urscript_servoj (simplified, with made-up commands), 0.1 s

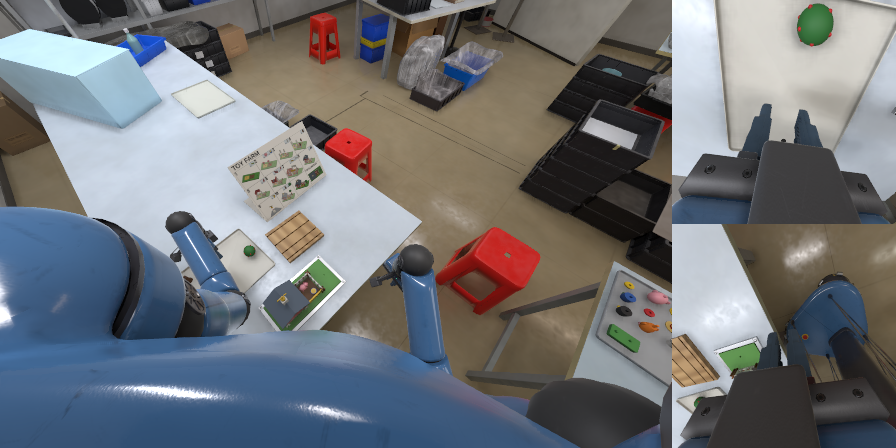R joints -20 -9 128 0 -112 64, 364 -111 209, 11 4 -99, -69 -72 -11, 12. L joints 52 12 88 0 -100 -83, 343 553 121, 0 -1 -100, -51 -86 0, 32. Torso joints 760. Base. Camera 97 16 921, 51 12 -85, 23 -97 0
right: servoj([-0.3553, -0.1557, 2.2317, -0.0040, -1.9558, 1.1199])
right: rq_move(221)
left: servoj([0.9121, 0.2045, 1.5399, 0.0070, -1.7484, -1.4438])
left: rq_move(169)
set_torso([0.760])
set_base([0.000, 0.000, 0.0000])

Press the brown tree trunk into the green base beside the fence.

right: servoj([-0.3561, -0.1554, 2.2313, -0.0049, -1.9560, 1.1204])
left: servoj([1.0245, 0.2574, 1.4155, 0.0000, -1.6726, -1.5487])
set_base([0.000, 0.000, -0.0005])
